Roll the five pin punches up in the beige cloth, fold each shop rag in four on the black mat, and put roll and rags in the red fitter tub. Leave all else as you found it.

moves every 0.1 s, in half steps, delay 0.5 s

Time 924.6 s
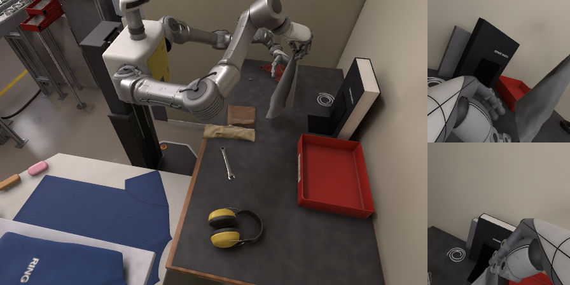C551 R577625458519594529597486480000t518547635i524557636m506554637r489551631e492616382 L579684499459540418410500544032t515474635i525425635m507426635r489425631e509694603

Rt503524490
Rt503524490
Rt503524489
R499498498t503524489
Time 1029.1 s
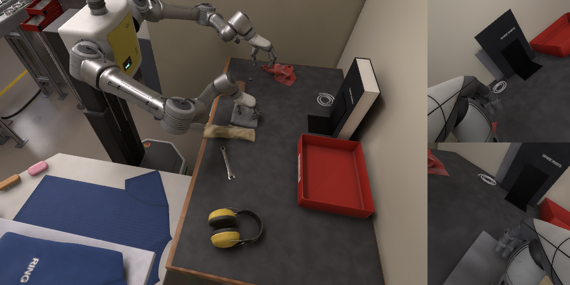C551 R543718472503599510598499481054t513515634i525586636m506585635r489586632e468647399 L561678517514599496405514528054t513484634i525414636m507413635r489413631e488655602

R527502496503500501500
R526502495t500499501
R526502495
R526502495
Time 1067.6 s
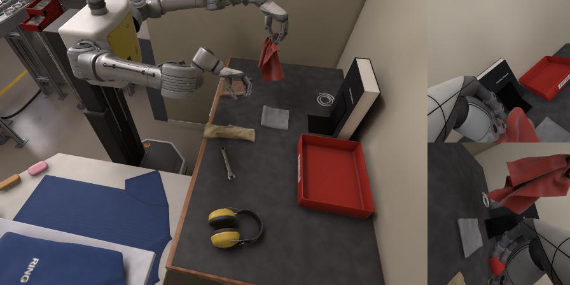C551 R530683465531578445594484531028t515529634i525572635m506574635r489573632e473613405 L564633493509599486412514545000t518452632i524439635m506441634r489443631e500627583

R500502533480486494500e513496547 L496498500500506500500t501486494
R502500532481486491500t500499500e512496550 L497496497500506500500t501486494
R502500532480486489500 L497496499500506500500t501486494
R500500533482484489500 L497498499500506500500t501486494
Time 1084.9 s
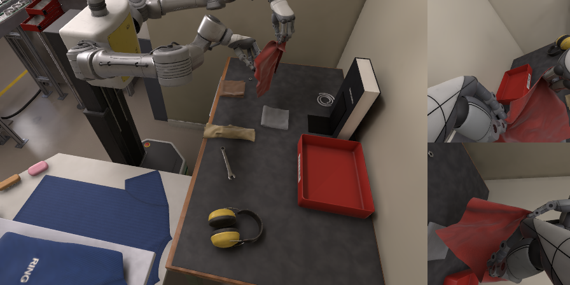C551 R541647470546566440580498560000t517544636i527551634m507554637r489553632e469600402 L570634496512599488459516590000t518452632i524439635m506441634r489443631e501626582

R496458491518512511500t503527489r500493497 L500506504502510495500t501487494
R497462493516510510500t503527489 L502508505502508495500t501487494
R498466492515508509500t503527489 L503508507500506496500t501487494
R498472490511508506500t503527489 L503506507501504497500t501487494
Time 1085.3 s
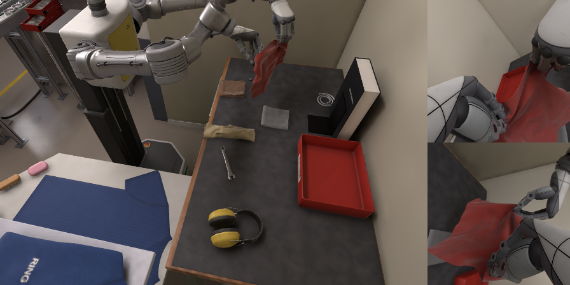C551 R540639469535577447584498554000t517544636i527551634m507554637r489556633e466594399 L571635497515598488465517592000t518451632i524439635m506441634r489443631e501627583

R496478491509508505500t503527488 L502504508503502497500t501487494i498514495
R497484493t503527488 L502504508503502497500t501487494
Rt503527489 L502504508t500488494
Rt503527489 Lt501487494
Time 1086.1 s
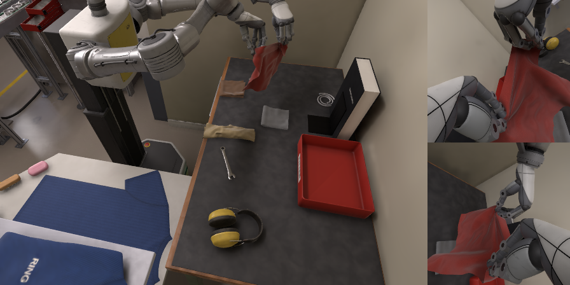C551 R540629468521589459588500547000t517544635i527550634m507554637r489561635e464590399 L572637497518597486475518595000t519450631i525437635m506440635r489443631e500628583

Rt503527489 Lt501487494
Rt503527489 Lt501487494
Rt503527489 Lt501487494
Rt503527489 Lt501487494
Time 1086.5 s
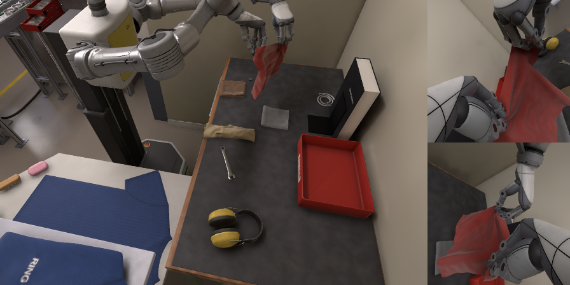C551 R540629468521589459588500547000t517544635i527550634m507554637r489561635e464590399 L572637497518597486475518595000t519450631i525437635m506440635r489443631e500628583

Rt503527489 Lt501487494
Rt503527489 Lt501487494
Rt503527489 Lt501487494
Rt503527489 Lt501487494
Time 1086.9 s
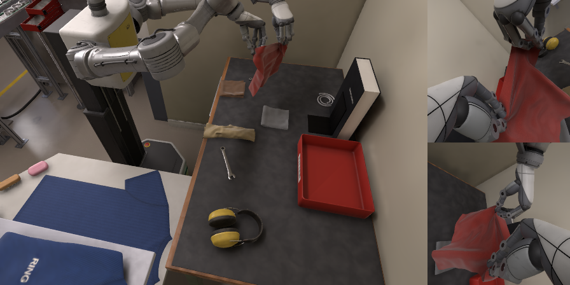C551 R540629468521589459588500547000t517544635i527550634m507554637r489561635e464590399 L572637497518597486475518595000t519450631i525437635m506440635r489443631e500628583

Rt503527489 Lt501487494
Rt503527489 Lt501487494
Rt503527489 Lt501487494
Rt503527489 Lt501487494
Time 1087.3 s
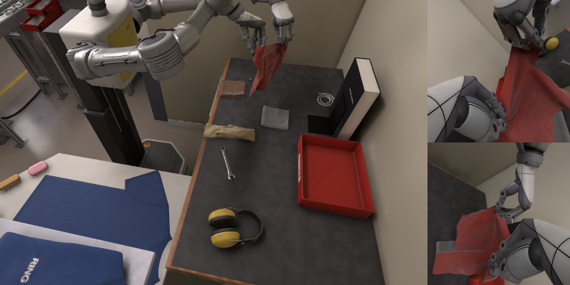C551 R540629468521589459588500547000t517544635i527550634m507554637r489561635e464590399 L572637497518597486475518595000t519450631i525437635m506440635r489443631e500628583

Rt503527489 Lt501487494
Rt503527489 Lt501487494
Rt503527489 Lt501487494
Rt503527489 Lt501487494
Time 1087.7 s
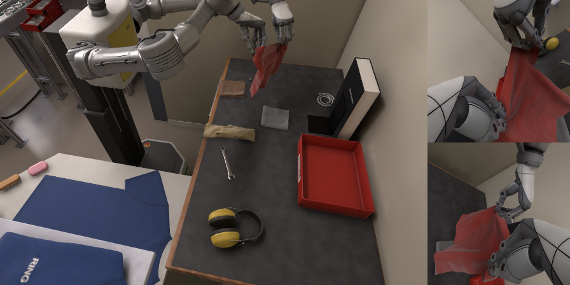C551 R540629468521589459588500547000t517544635i527550634m507554637r489561635e464590399 L572637497518597486475518595000t519450631i525437635m506440635r489443631e500628583

Rt503527489 Lt501487494
Rt503527489 Lt501487494
Rt503527489 Lt501487494
Rt503527489 Lt501487494
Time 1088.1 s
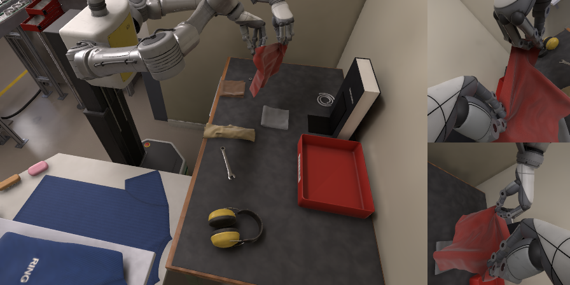C551 R540629468521589459588500547000t517544635i527551634m507554637r489561635e464590399 L572637497518597486475518595000t519450631i525437635m506440635r489443631e500628583

Rt503527489 Lt501487494
Rt503527489 Lt501487494
Rt503527489 Lt501487494
Rt503527489 Lt501487494
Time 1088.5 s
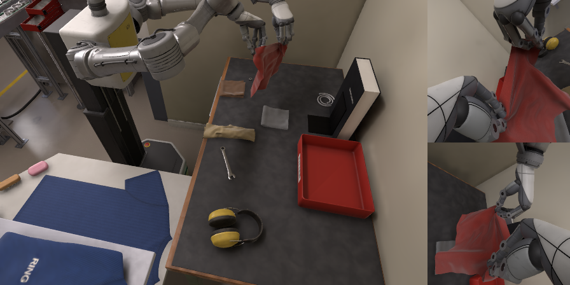C551 R540629468521589459588500547000t517544635i527551634m507554637r489561635e464590399 L572637497518597486475518595000t519450631i525437635m506440635r489443631e500628583

Rt503527489 Lt501487494
Rt503527489 Lt501487494
Rt503527489 Lt501487494
Rt503527489 Lt501487494
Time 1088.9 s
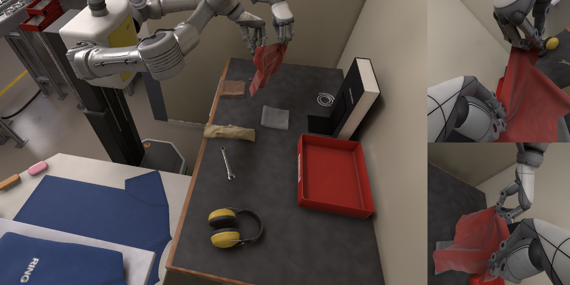C551 R540629468521589459588500547000t517544635i527551634m507554637r489561635e464590399 L572637497518597486475518595000t519450631i525437635m506440635r489443631e500628583

Rt503527489 Lt501487494
Rt503527489 Lt501487494
Rt503527489 Lt501487494
Rt503527489 Lt501487494
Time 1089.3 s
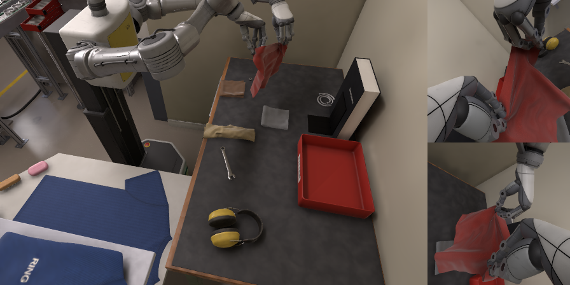C551 R540629468521589459588500547000t517544635i527551634m507554637r489561635e464590399 L572637497518597486475518595000t519450631i525437635m506440635r489443631e500628583

Rt503527489 Lt501487494
Rt503527489 Lt501487494
Rt503527489 Lt501487494
Rt503527489 Lt501487494
Rt503527489 Lt501487494
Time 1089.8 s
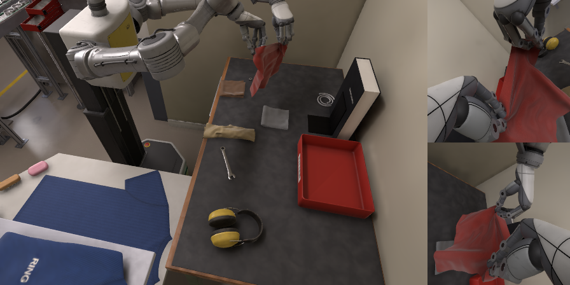C551 R540629468521589459588500547000t517544635i527551634m507554637r489561635e464590399 L572637497518597486475518595000t519450631i525437635m506440635r489443631e500628583

Rt503527489 Lt501487494
Rt503527489 Lt501487494
Rt503527489 Lt501487494
Rt503527489 Lt501487494
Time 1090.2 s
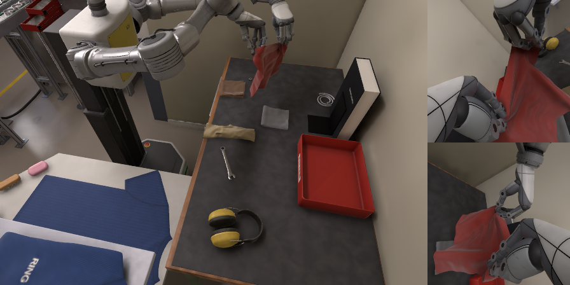C551 R540629468521589459588500547000t517544635i527551634m507554637r489561635e464590399 L572637497518597486475518595000t519450631i525437635m506440635r489443631e500628583

Rt503527489 Lt501487494
Rt503527489 Lt501487494
Rt503527489 Lt501487494
Rt503527489 Lt500489495i497514495
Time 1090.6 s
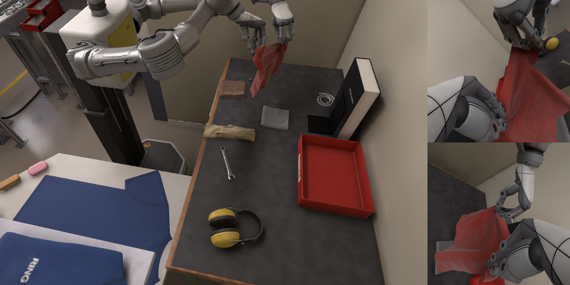C551 R540629468521589459588500547000t517544635i527551635m507554637r489561635e464590399 L572637497518597486475518595000t519450631i525437635m506440635r489443631e500628583

R495494494t503527489 L500502504t499499498i498506497m501498499r500494501
R495492494t503527489 L497502503t497514502i499495500m501490501r500488501
R497492493t503527489 L496504502t496522503i500490500m501486501r500483500
R497494497t503527489 L492500497t496522503i501489500m500488501r500488499
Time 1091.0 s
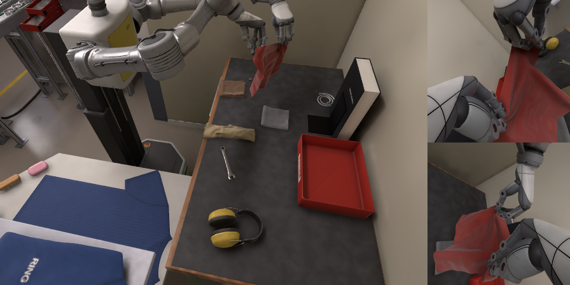C551 R540629468521589459588500547000t517544635i527551635m507554637r489561635e464590399 L572637497518597486475518595000t519450631i525437635m506440635r489443631e500628583

R497494499t503527489 L491498495t498513501i500492500r500492499
R497494499t503527489 L493498494i500497500r500497500
R497494499t503527489r500499500 L493498494t500501500
R497494499t503527489 L491498495
R496494500t503527489 L492498497
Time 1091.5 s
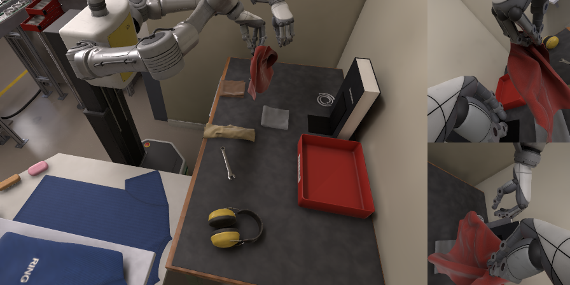C551 R540628467521588458589500546000t517544635i527551635m507554637r489550630e463590398 L572638497518597487474518595019t516466634i525430635m507429635r489430632e500629583

R496494500t503527489 L495496498
R497494499503504501500t503527489 L497492503
R498496496508506503500t503527489 L502490508502500499500
R499496494511508504500t503527489 L506486517503500497500
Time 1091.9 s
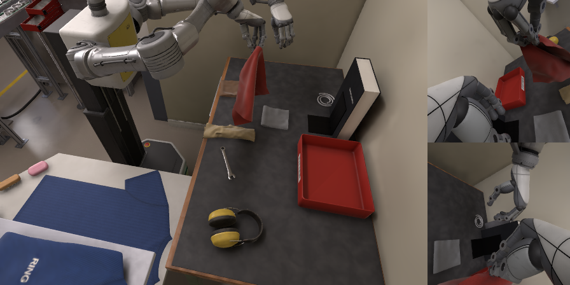C551 R540627467521588458589500545000t517544635i527551635m507554637r489549630e463589399 L571638496518597487474517595032t515474634i525425635m506425635r489425631e500629583

R501494493511510504500t503527489 L508484523503500497500
R501494493513512505500t503527489 L508482527505498496500
R501494493516514506500t503527489 L507482530505498496500
R501494493519516507500t503527489 L505486531504500494500
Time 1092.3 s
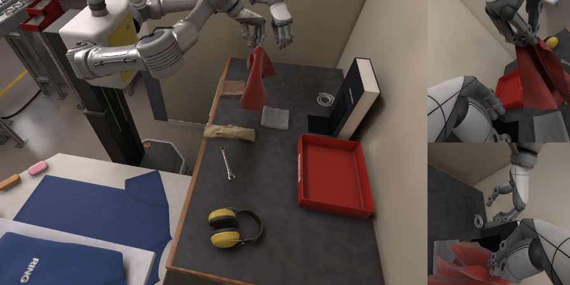C551 R540626467520589459590500544000t517544635i527551635m507554637r489549630e463589399 L571637497519597487474517595032t515474634i525425635m506425635r489425631e500628583

R503492492519516507500t503527489 L503492530504500494500
R504494494516516506500t503527489 L497498528504500494500
R503494497516516506500t503527489 L495504528504500494500
R503494497517516503500t503527489 L492510530504500494500
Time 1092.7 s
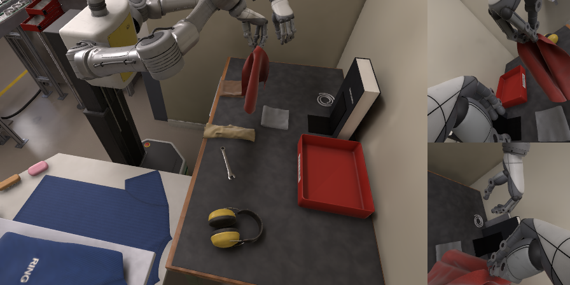C551 R540626466514593467593499536000t517544635i527551635m507554637r489549630e463590398 L573634502521597490474515595032t515474634i525425635m506425635r489425631e500626585

R503496497519516502500t503527489e502504499 L487512530504500494500
R503496497519518502500t503527489 L483514530502500495500
R503494497517518503500t503527489 L481518531502500495500e484510536
R503496497517516503500t503527489 L480520529501500493500e482514537
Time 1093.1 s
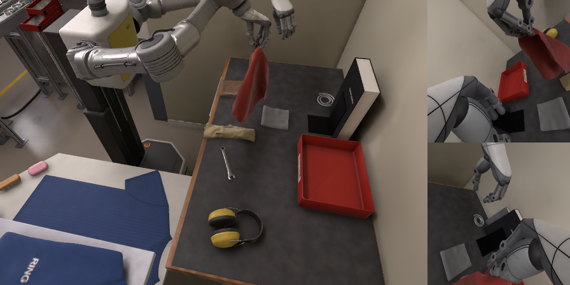C551 R541625466505597478597500525000t517544635i527551635m507554637r489549630e463591397 L574633509526596493475514596032t515474634i525425635m506425635r489425631e498626590

R503496497518516501500t503527489 L479522525501500493500
R505496496517518499500t503527489 L476524524501500493500
R503496497517518499500t503527489 L475522518503500492500
R503498497517518499500t503526489 L476522515503500492500
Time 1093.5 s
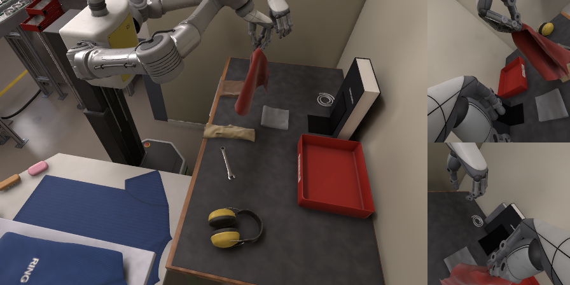C551 R542624466501600491599500512000t517544635i527551635m507554637r489549630e463591396 L572636516530595495475513596032t515474634i525425635m506425635r489425631e495629598

R503498497518518496500t503526489 L476520509503500492500
R501498497518516496500t503526489 L477518506504500494500
R501498497516516497500t503527489 L478518501503500492500
R501500497516516497500t503526489 L478518499503500492500
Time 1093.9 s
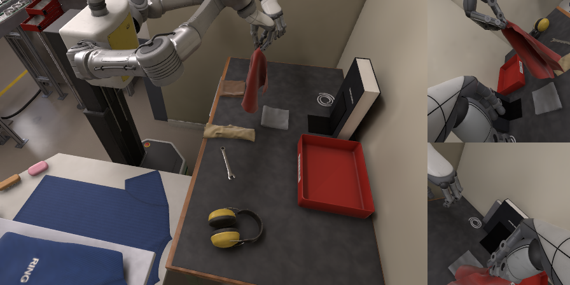C551 R544624466500600504600500499000t517544635i527551635m507554637r489549630e463593395 L568642522536593496476514596032t515474634i525425635m506425635r489425631e490633607

R500500500517516494500t503526489 L476518500505500491500
R500498500516516493500t503526489 L476518500505498491500
R502498499516518493500t503527489 L477518497505498491500
R503500501516518493500t503527489 L477518497505498491500
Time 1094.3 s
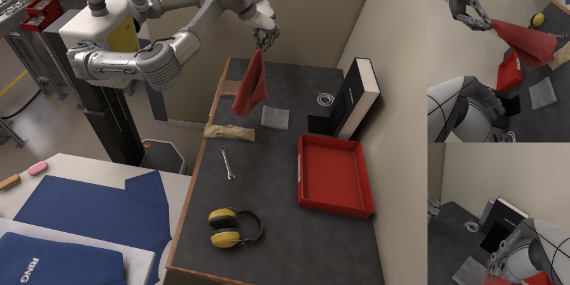C551 R545624466503598517599499486000t517544635i527551635m507554637r489549630e462596392 L564646524541591498477513596032t515474634i525425635m506425635r489425631e486636612

R501500502516516493500t503526489 L477518497507498490500
R499502503516516493500t503526489 L476518496507498490500
R502500504518516492500t503527489 L475518494507498490500
R502498504517516490500t503527489 L474518492507498490500
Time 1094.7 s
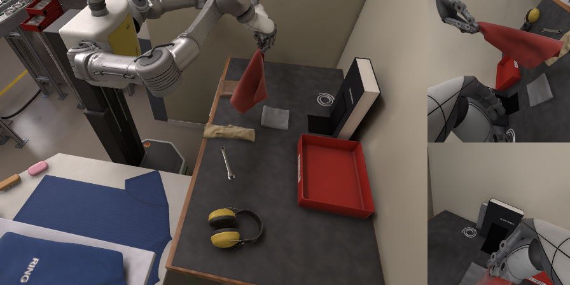C551 R546624467510595528597498474000t517544635i527551635m507554637r489549630e462599390 L560650524547588501476512596032t515474634i525425635m506425635r489425631e484639615

R500500504516516491500t503527489e500514496 L474518492507498490500
R501500506516516491500t503527489 L475518489507498490500
R501500506516516491500t503527489 L474518487507498490500
R502502505516516491500t503527489 L474518486508498490500
